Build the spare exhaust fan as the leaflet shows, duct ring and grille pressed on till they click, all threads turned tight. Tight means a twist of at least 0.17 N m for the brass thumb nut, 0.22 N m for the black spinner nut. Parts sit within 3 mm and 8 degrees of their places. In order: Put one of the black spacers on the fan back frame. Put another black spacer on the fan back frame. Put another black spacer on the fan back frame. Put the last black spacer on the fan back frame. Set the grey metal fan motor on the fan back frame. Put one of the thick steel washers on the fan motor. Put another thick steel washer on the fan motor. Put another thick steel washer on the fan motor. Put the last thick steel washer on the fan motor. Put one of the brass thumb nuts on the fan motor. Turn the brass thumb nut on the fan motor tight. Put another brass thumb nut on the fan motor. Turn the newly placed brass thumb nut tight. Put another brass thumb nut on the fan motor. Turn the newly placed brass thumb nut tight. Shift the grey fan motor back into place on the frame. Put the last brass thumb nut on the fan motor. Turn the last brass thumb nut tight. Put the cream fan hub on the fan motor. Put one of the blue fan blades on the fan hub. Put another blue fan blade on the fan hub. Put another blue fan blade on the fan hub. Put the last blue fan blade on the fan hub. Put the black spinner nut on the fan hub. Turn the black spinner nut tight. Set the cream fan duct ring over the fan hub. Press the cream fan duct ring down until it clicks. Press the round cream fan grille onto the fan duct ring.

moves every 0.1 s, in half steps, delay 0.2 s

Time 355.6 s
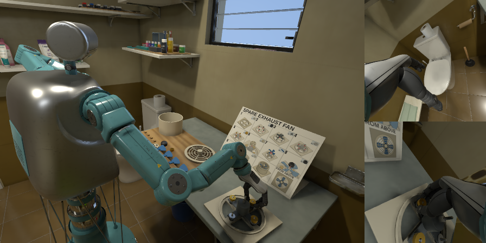C525 R579644384500600501575500434017t515531624i524563625m506563625e501600356 L369616558500600500472500404095t515512623i521394624m504394625e301533512

R501498498498590499500t500499500i500500499m500500501
R498498499500550500500i500501500m500501500
R500500500500480500500t500499500i500502500m500502500
R501502498500428500500i500502500m500502499
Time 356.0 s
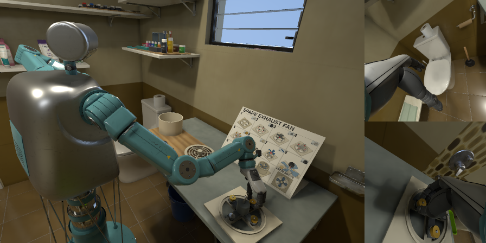C525 R579644384500600500518500402019t514529624i524563625m506563625e509600376 L369617558500600500472500404095t515512623i521394624m504394625e301533512

R498500499500410500500
R500500500500408500500t500500499
R500500500500408500500e469476401
R500500500500408500500
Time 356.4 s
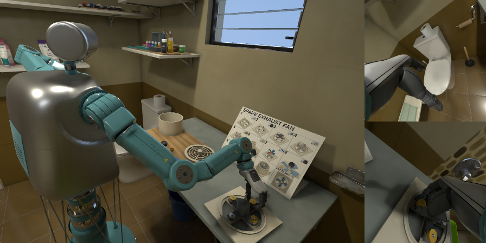C525 R579644384500600500550500413023t515528625i524565625m506566625e505601365 L369616558500600500472500404095t515512623i521394624m504394625e301533512

R499500502502408501500
R499500502502408501500t500498501i500497501m500496501
R499498502502408501500t500502500i499500500m500499500
R501496502t501508499i499497499m500497499
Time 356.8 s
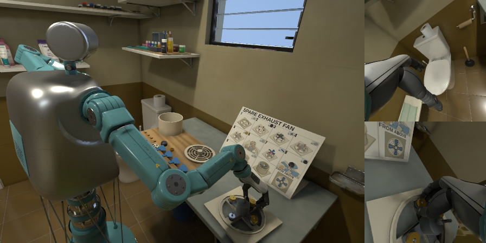C525 R579644384500600499592500462023t515527624i524565625m506566625e499595347 L369616558500600500472500404095t515512623i521394624m504394625e301533512

R501498502502516499500t501513497i499495498m500496498
R499500502501568498500t500509498m500497499
R499500502500588500500t501507498
R502500501500592500500t502508498m500497499
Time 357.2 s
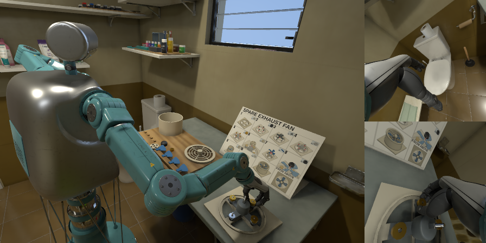C525 R579644384500600500600500492018t515530624i524564625m506563624e496591341 L369616558500600500472500404095t515512623i521394624m504394625e301533512

R500498500500592500500t503509498i499495499m500496499
R500498500498590499500t503510497
R500500500498590499500t503511497i499494499m500496499
R500500500498590499500t501506498i500497499m500498499
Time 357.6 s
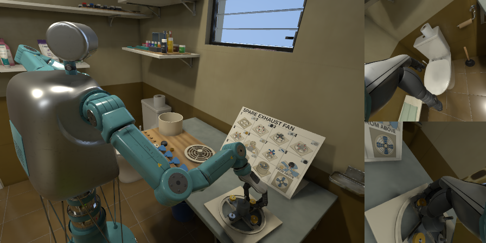C525 R579644384500600501575500434017t514531624i524563625m506562624e501599355 L369616558500600500472500404095t515512623i521394624m504394625e301533512

R500500500500590500500t499500500i500501500m500501500
R499498502500570500500t500499500m500502500
R499498502498536499500t500499500i500502500m500502500
hold
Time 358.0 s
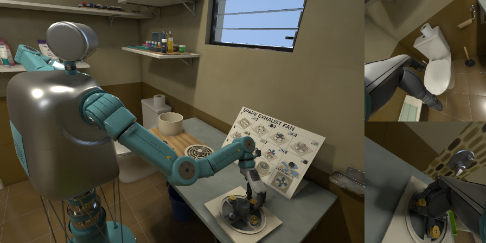C525 R579644384500600500519500402018t514530624i524563625m507562624e508600376 L369616558500600500472500404095t515512623i521394624m504394625e301533512

Rt501500500i500501500
hold
R500502500500492500500
R501502498500462500500e487510455
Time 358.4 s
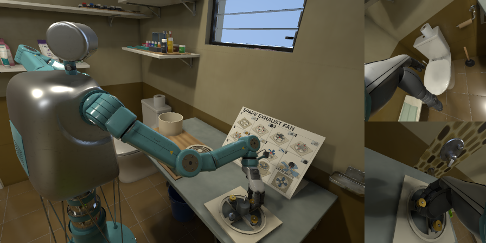C525 R578644384501600500503500400021t514528624i524565625m507564624e510598381 L369616558500600500472500404095t515512623i521394624m504394625e301533512

R501500498500430500500
R501500498500414500500i500499500
R500500500501410502500
R500498500501410502500
